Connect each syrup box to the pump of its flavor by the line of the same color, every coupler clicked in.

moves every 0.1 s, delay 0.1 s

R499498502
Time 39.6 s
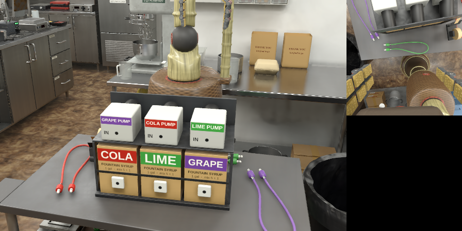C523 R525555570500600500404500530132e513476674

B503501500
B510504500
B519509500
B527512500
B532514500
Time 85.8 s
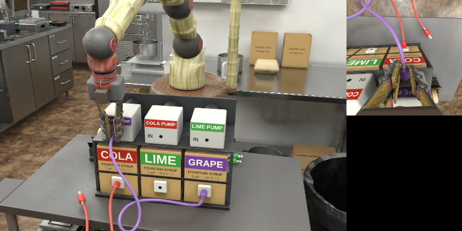C523 R455619497503598519402500518020e487513580

R498499498
hold
hold
R499499500499500500510
R499498501499500500508
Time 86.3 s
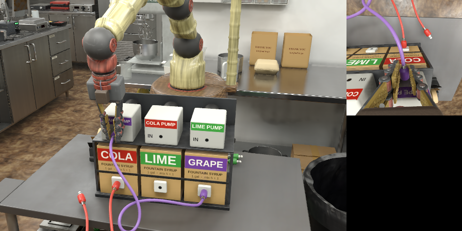C523 R455619497504598520402500517020e486516577

hold
R499497501
R500487500
R500476498499499500500
R500470492499494500500
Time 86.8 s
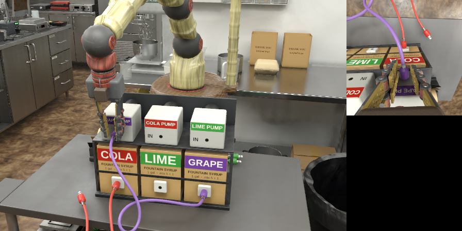C523 R455616496504598519401500517028e486515578

R501470488498487500500
R503469492497479500500
R505463501496474500500
R507459512496474500500
R506459519496476500500
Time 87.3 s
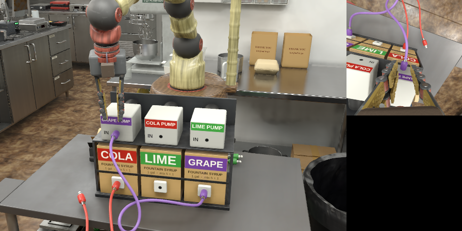C523 R456599493498599514401500483028e490510581

R504469521497481499500
R501479518498486499500
R499491510500493499500
hold
hold
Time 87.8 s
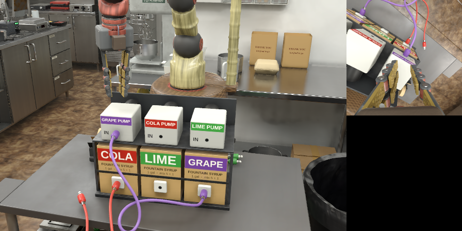C523 R458587502496599509409500458028e494498593

R500498501500500500500
hold
B499505500
B497513500
B496522500
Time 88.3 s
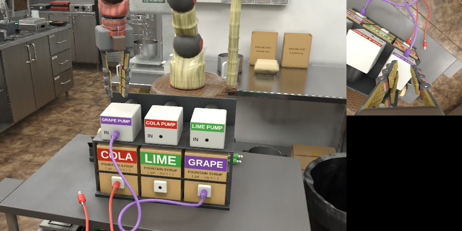C523 R459587501496599509409501458028e495498593

B494531500
B493539500
B491546500
B490551500
B489555500
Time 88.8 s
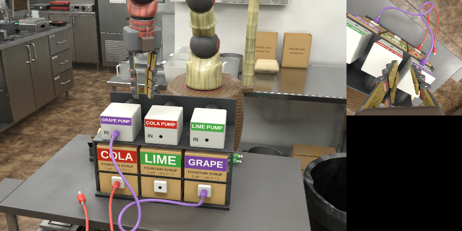C523 R480587499496599510409500458028e513498591

B489557500
B489558500
B489557500
B489555501
B490551501
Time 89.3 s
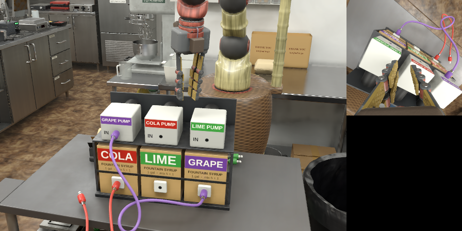C523 R511587495496599510409500458028e544499588

B491546500
B492540500
B494532500
B496524500
B497515500
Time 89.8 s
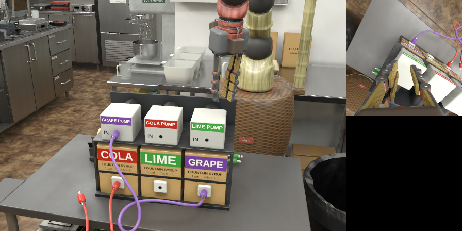C523 R534587493496599510409500458028e568499585

hold
hold
hold
hold
hold
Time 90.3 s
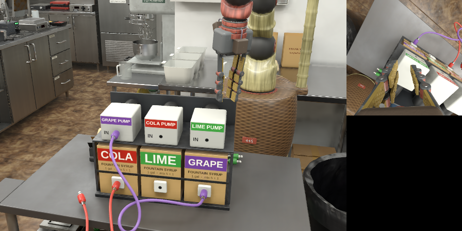C523 R535587493496599510409500458028e571499585

R512502514497494499500
R521505527495488497500
R528505539493484496500
R529506543492481495500
R528508544493481494500
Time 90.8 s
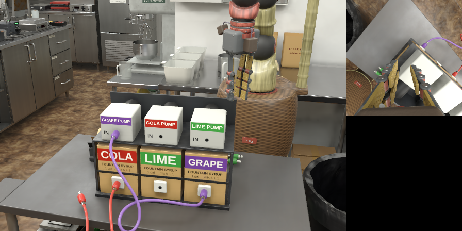C523 R545590505499600501419500441028e576491597

R525509544494481493500
R523509545495481493500
R522509547495482493500
R519513548496483492500
R515519547497484493500
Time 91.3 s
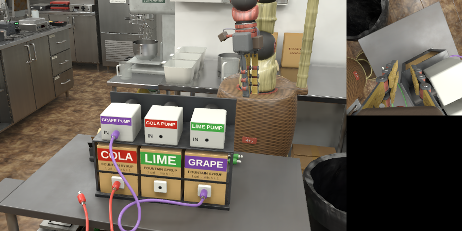C523 R559596529512599491444499417028e583482622

R510528541497486494500
R504536535498488495500
R498542530499492496500
R495545525500494497500
R493546522500495498500
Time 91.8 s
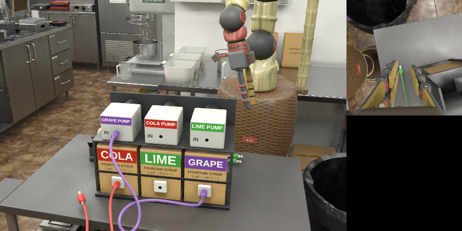C523 R562615548524597490464499407028e583483629

R492547521500496499500
R492547521499497499500
R492547521499497499500
R492546520499497499500
R492545519500497499500
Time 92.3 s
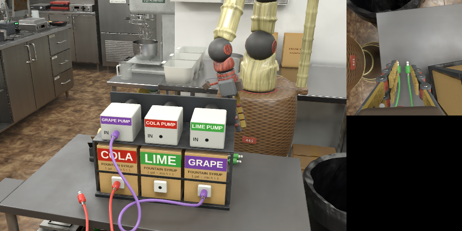C523 R557642559528596491471500404028e573491618

R493538516500497499500
R495528513
R497514508499499501500
hold
R501498501
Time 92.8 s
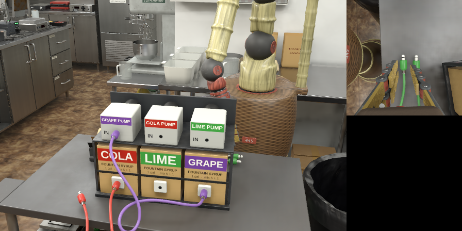C523 R554658565530595492474500403028e564500610

hold
hold
hold
R500499500
R501499500
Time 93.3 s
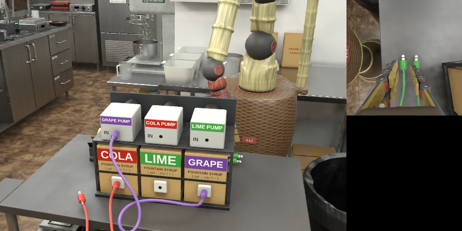C523 R554658565529595492474500403028e564500610

hold
hold
hold
R499509503500500499500
R498519504
R499523504500500499500
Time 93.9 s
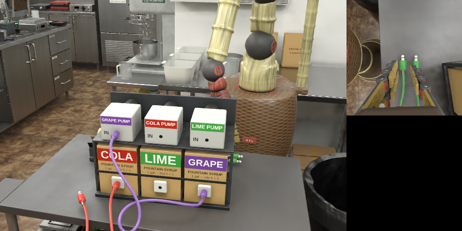C523 R554659565530595492474500403028e563501609

R499520503500500499500
R500518503
R500514501
R502512501
R502510501
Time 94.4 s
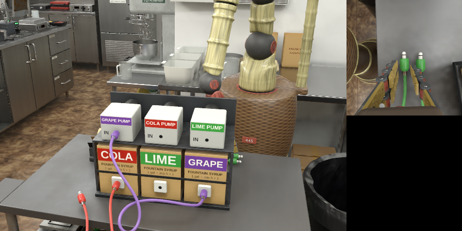C523 R554671566532595493475501403028e557509603

hold
R501504501499500500472
hold
hold
hold
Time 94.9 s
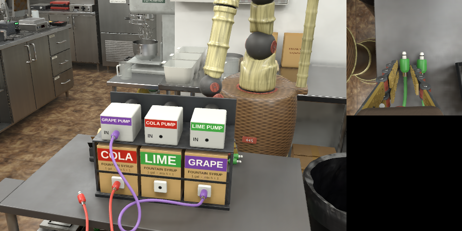C523 R554673566531595493475501403028e557511602

hold
hold
hold
hold
hold
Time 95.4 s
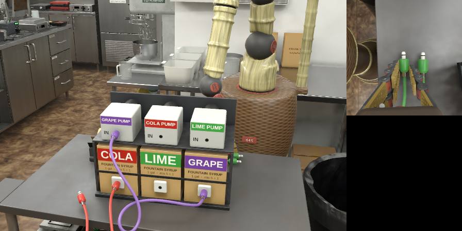C523 R554673567531595493474502403021e556511602

hold
hold
hold
R501488497498501501500
R503473495
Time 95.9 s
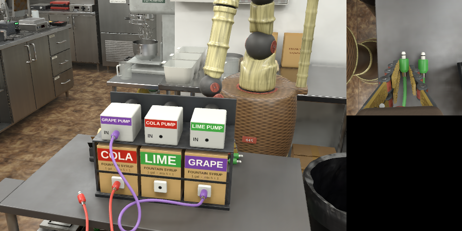C523 R554673567532595493474502403020e556511602

R510459494500504502500
R517453492501507503500
R522450489502508504500
R523451486502508504500
R522452485502509503500
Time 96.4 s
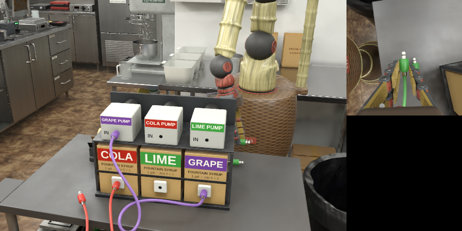C523 R561653562525596490465499406020e571496613

R522452485502510503500
R522452484503511503500
R522453482503512503500
R522455480503515503500
R520459477502517503500
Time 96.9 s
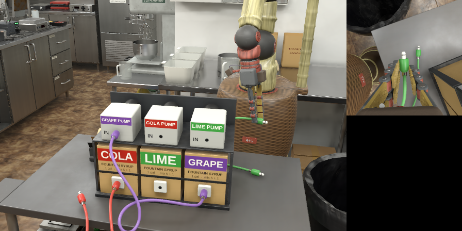C523 R573627553516598490448500415020e586484628

R518466476502518502500
R515474476502519501500
R512482476501519500500
R509487476500519500500
R507492478500519500500
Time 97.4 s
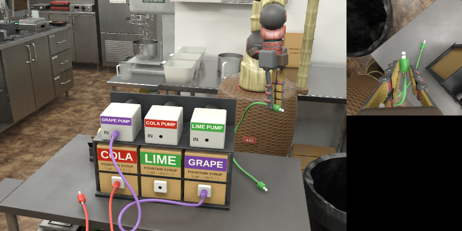C523 R583611539508599490422500438020e590480630

R507494478499519500500
R506495477499519500500
R506495478500520500500
R505496479500520500500
R504496479499519500500
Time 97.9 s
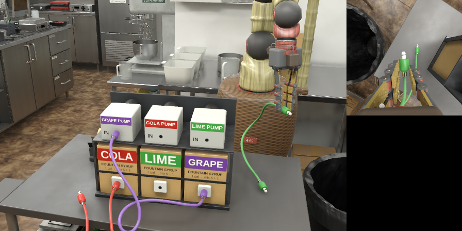C523 R587608527504599488405500470020e591482622

R502495480499519500500
R502494481500519500500
R501494481500519500500
R500495481499519500500
R499494482499519500500
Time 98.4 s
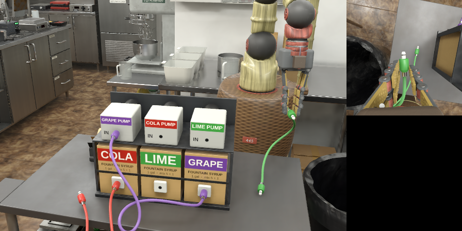C523 R589607515499599488400500506020e592484613

R498494484500519500500
R497493484500519500500
R496494484499519500500
R495493485499519500500
R493493486500519500500
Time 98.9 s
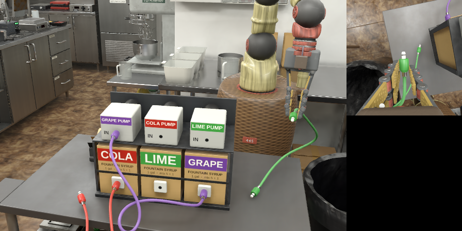C523 R588604504494599488409500541020e593486606

R492493486500519500500
R492493486500519500500
R491493487500519500500
R491492488499519500500
R490492488499519500500
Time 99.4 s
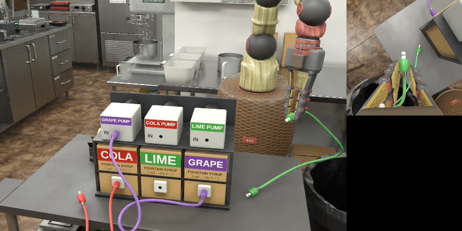C523 R584601496490599491430499571020e592489598

R490492489500519500500
R491493488500519500500
R491493487500519501500
R490492488500519501500
R490493488500519500500
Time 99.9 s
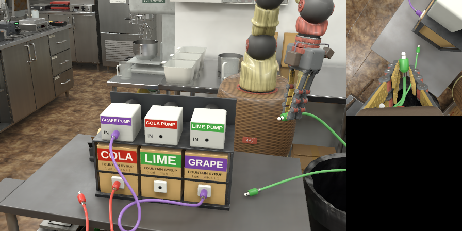C523 R580598488487599495460499592020e591493591

R490493488499519500500
R489495488499519500500
R488497489500519500500
R487500490500519500500
R487502489499519500500
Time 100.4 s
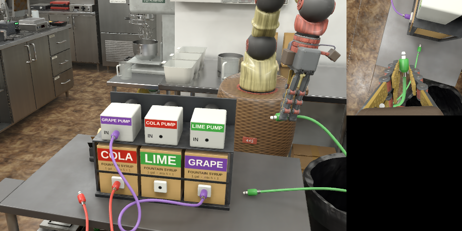C523 R574596481486599500495499600020e589498582

R486504490499519500500
R484507491500519500500
R483509491500518500500
R482512491499518500500
R481514492499519500500
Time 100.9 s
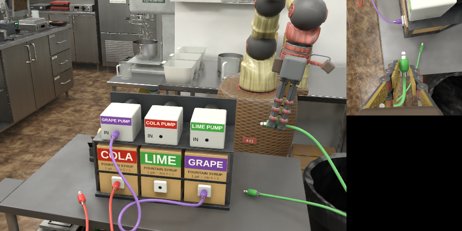C523 R566600475487599505531499595020e586506573

R480516493499519500500
R479518493499519500500
R479520493499519500500
R478521493500519500500
R477520495500519500500
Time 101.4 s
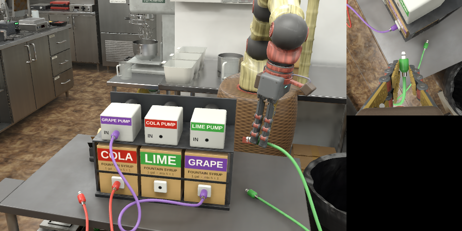C523 R556610469490599509563500578020e579515565

R477518497499519501500
R478514499499519501500
R478511501499519500500
R478510503500519500500
R477508503500519501500
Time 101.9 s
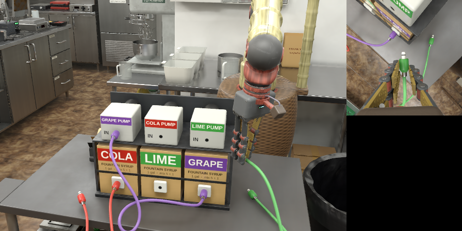C523 R543620467493599512586500550020e572525559

R477504505500519501500
R478501507500519500500
R478498509500519500500
R477497511501519501500
R478494513501519500500
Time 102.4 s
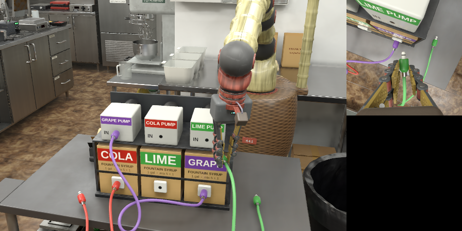C523 R531623469497599515599500516020e564530557

R479492514501518500500
R482491513501515500500
R486492511501512500500
R493495506500507500500
R498497502
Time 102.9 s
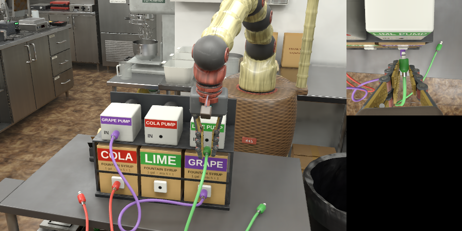C523 R521620475503598517599500485020e558530559

R501498501500500501500
hold
hold
hold
hold
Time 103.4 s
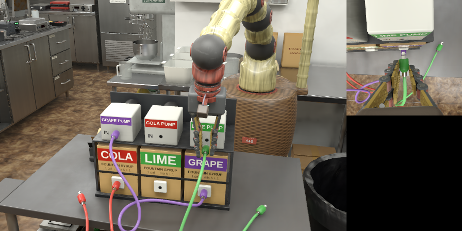C523 R520620475502598517599501483020e557530560

R500498503
R500498503
hold
R500498502
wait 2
R501496511499501500500
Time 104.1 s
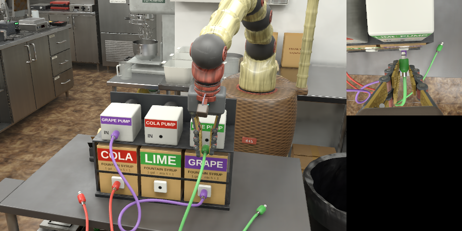C523 R520620475502598517599501483020e557530560

R502494519
R503493520
R503496515
R502500510501500499500
R501500509502500499500
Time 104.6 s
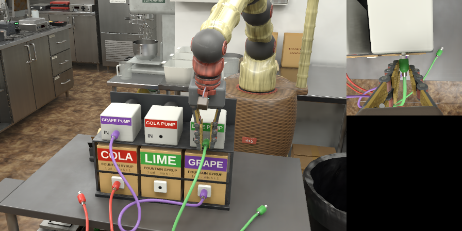C523 R521618482502599516598501482020e559522566

R502499510
R502499512502500500500
R503500514503500499500
R503500514504500499500
R503501516
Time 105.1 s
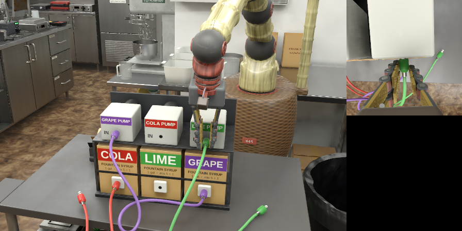C523 R521619484503599517598500482020e559519567

R503501519506500498500
R503502520
R503502521
R503502518505501499500
R504502519
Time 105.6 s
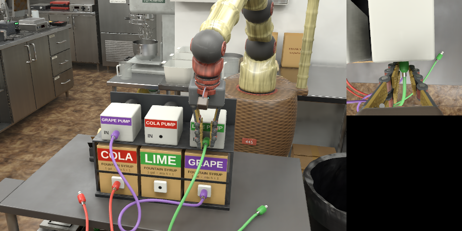C523 R522619486503598517599500483020e559517569

R504502520
R504501521507501498500
hold
R503501518
R502500513505502499500
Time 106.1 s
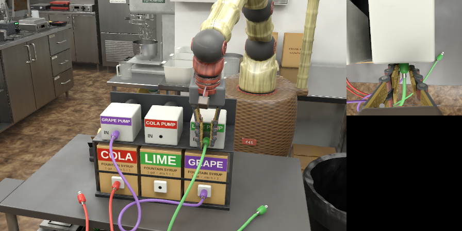C523 R522619486503598517599500483020e560516570

R502499507502502499500
R501498502500502500500
R500497498500502500500
R500497497
R500497497500501500500
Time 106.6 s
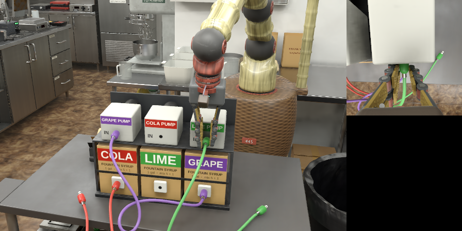C523 R522619486502599516599500483020e560517570

R500497497500501500500
hold
hold
R500498499500500500510
R499498501500500500508
